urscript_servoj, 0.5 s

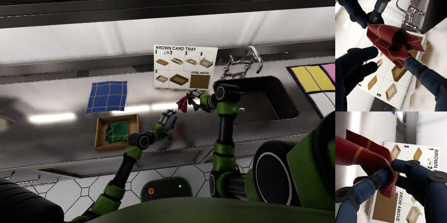R joints 12 -3 124 21 -111 -30, 522 -190 271, 70 49 -52, 54 12 84, 0, tips 0 -7 143, 12 9 146, -12 8 145. L joints -29 -15 105 38 -48 -23, 460 -97 209, 68 -73 2, -25 -26 -93, 35, tips 0 26 145, 12 -25 146, -12 -25 146. Torso joints 840. Base. Camera 97 -10 928, 48 -7 -88, -15 -99 0
servoj([0.2151, -0.0594, 2.1613, 0.3696, -1.9446, -0.5213]) # right
rq_move(255) # right
set_thumb([0.000, -0.007, 0.143]) # right
set_index([0.012, 0.009, 0.146]) # right
set_middle([-0.012, 0.008, 0.145]) # right
servoj([-0.5099, -0.2685, 1.8362, 0.6621, -0.8351, -0.3989]) # left
rq_move(185) # left
set_thumb([0.000, 0.026, 0.145]) # left
set_index([0.012, -0.025, 0.146]) # left
set_middle([-0.012, -0.025, 0.146]) # left
set_torso([0.840])
set_base([0.000, 0.000, 0.0000])

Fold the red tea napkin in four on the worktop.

set_thumb([0.000, -0.001, 0.141]) # right
set_index([0.012, 0.002, 0.143]) # right
set_middle([-0.012, 0.003, 0.143]) # right
servoj([-0.6968, -0.2774, 1.8344, 0.1405, -0.6227, -0.0638]) # left
rq_move(184) # left
set_thumb([0.000, 0.027, 0.145]) # left
set_base([0.000, 0.000, -0.0003])
